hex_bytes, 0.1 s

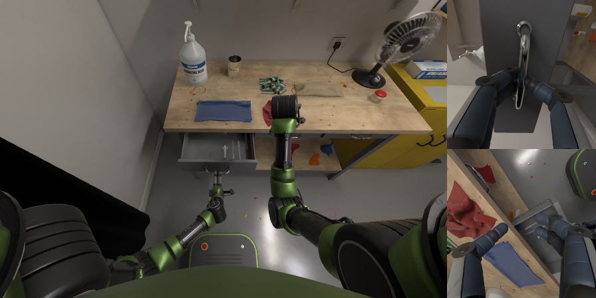R 241 597 482, 7 99 12, -50 14 -86, 40, tips 0 -29 145, 12 28 146, -12 28 146. L -30 847 378, 0 4 100, 0 100 -4, 0, tips 0 3 142, 12 1 144, -12 0 143. Base. Head 0 58. Camera 1645, 0 85 53, 100 0 0

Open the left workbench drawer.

800800800800800800ADF8008008008008008008008008008018047B5800800800FFF800800800800800800800800800800800800800800
